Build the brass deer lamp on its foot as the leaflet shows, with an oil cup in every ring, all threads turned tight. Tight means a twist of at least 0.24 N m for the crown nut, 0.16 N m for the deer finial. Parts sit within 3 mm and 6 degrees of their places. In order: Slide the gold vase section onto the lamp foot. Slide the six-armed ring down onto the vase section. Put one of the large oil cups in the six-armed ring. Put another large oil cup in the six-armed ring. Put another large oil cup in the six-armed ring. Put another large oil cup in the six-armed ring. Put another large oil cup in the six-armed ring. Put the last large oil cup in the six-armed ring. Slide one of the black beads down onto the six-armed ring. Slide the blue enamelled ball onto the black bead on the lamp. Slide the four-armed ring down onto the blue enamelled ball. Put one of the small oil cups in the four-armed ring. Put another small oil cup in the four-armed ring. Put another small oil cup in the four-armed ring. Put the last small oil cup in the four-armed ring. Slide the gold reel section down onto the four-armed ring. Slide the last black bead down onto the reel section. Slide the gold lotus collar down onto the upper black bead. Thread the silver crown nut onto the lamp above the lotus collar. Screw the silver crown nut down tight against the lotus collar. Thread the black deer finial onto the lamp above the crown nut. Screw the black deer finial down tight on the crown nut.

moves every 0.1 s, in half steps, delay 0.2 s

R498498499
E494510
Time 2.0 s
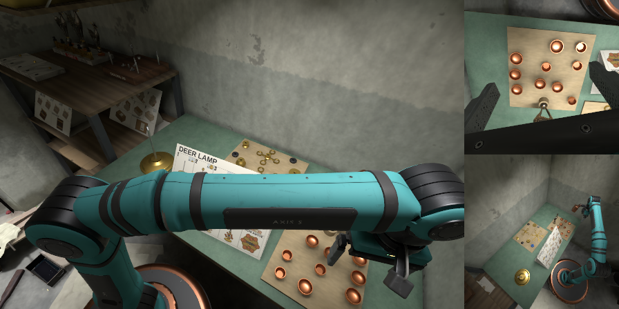C542 R570623297500600500403500524110

E481535
E462569
E444602
E433622
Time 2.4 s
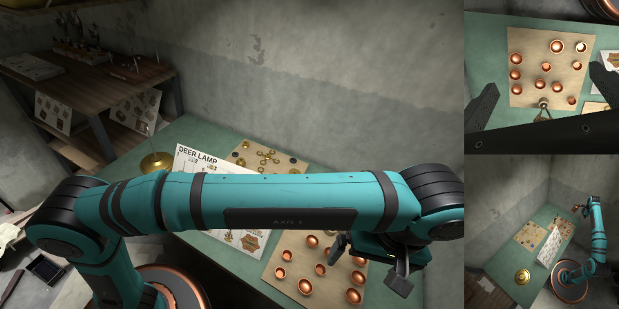C542 R570623297500600500403500524110

E432623
E442605
E460571
hold
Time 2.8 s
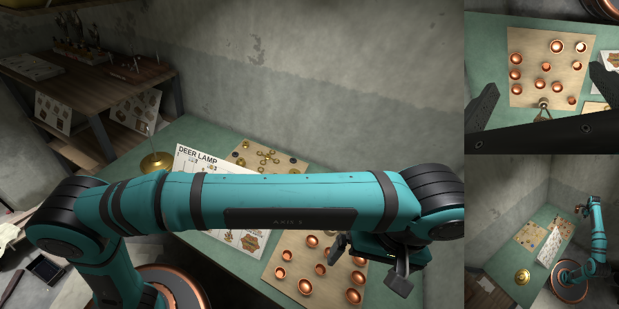C542 R570623297500600500403500524110

hold
hold
hold
hold
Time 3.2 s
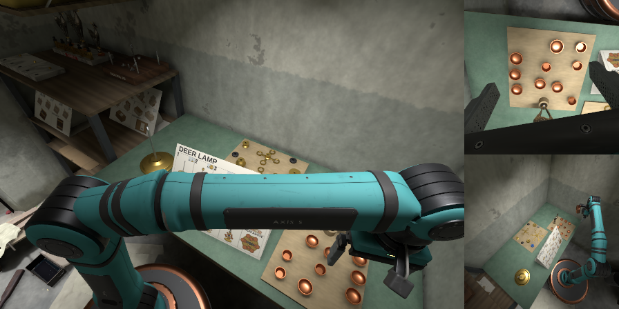C542 R569623297500600500403500524110

hold
R495494503
R492490510
R486486528
R479488550500502500500
R470492579498504500500
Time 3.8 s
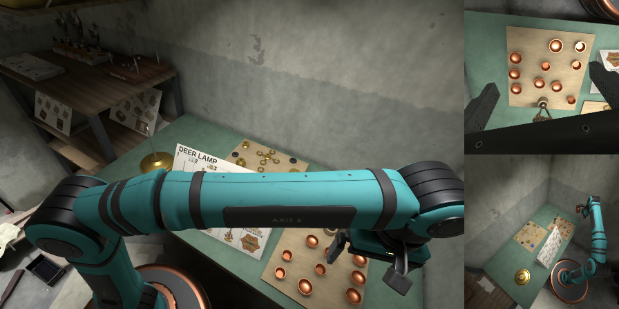C542 R569622299500600500403500524110

R462496604496508501493
R456502619494510501500
R453506625492512502492
R452510624492512502500
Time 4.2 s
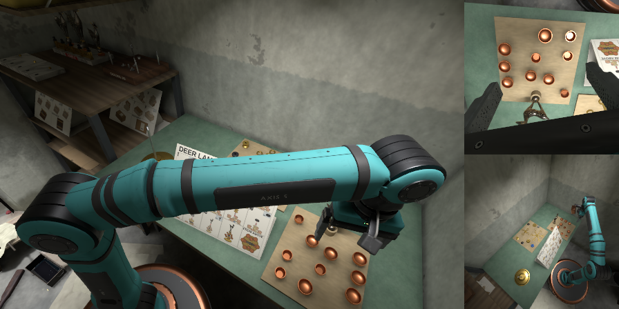C542 R564622313499600498404500527103

R453512625494512502492
R455514624494514502500
R452516625494514502493
R452518624493514503500
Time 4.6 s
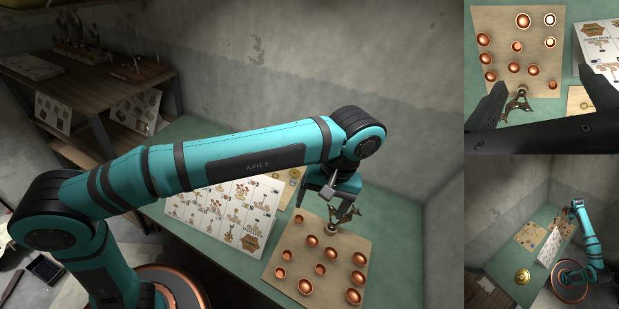C542 R556624335498600493406500534087

R452520623493514505492
R454522623493516505500
R454526623494516505495
R453528624492516506500
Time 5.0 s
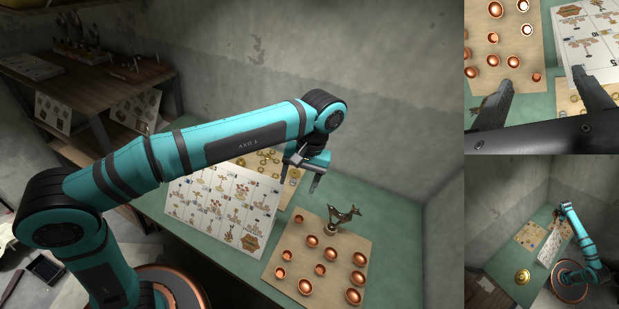C542 R547628359495599487410501543072

R452530623492516506500
R452532621492516506500
R453534621494516506500
R454538621494516506500
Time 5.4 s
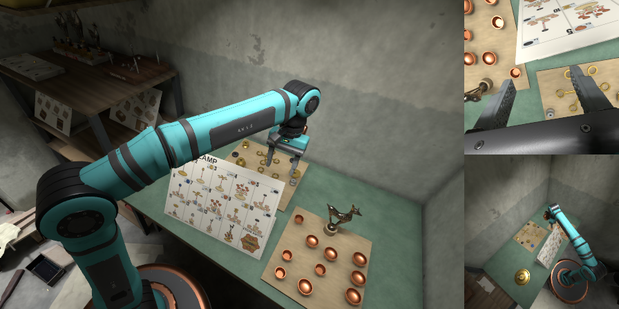C542 R540633381490598483414501552067

R455540620494516506500
R454544619493516507500
R456546619493516507500
R455552618493516508500
